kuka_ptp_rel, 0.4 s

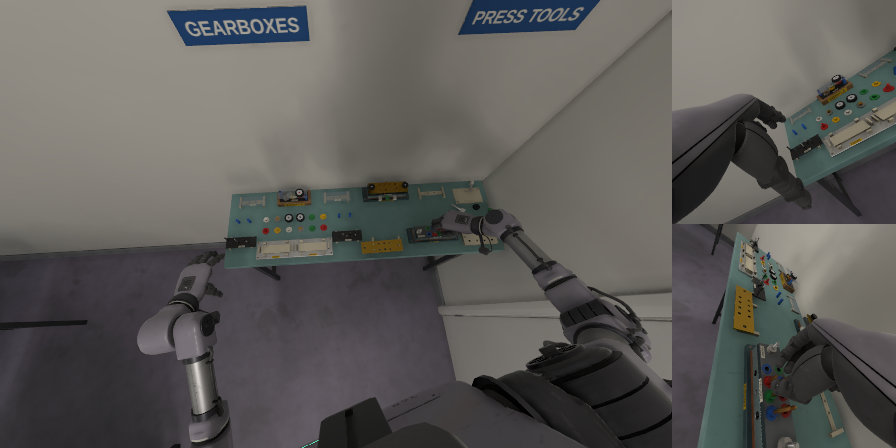R joints -16 50 82 97 -46 -76, 350 -499 96, 11 3 -99, 72 69 10, 16, tips 15 31 124, 22 63 125, 5 62 125, -11 40 66, -27 38 59. L joints -14 14 123 22 -59 -7, 436 276 231, 21 -9 -97, -94 24 -23, 96, tips 15 12 123, 26 -105 124, 5 -106 125, -16 -106 122, -40 -102 103. Torso joints 646. Base. Camera 212 -19 933, 34 -13 -93, -35 -94 0

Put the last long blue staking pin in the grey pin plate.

R: PTP_REL {A1 -0.15, A2 0.26, A3 0.25, A4 0.11, A5 0.10, A6 0.22}
R: GRIP(16.1)
L: PTP_REL {A1 0.00, A2 -0.07, A3 0.00, A4 -0.03, A5 -0.02, A6 -0.03}
